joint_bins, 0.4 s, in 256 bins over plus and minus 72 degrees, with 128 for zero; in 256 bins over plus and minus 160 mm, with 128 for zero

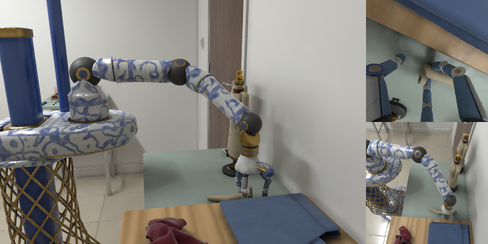R joints 0 87 -53 61 68 60 130, 595 -245 27, 1 0 -100, -100 8 -1, 52, tips 0 -58 147, 18 11 148, -19 11 148. Torso joints 592. Base. Camera 260 -1120 533, 13 96 -26, 99 -14 -2

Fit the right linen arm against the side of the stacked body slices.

130 127 122 116 116 148 140 88 128 128 128 128 128 128 128 128 128 127 128 128 128
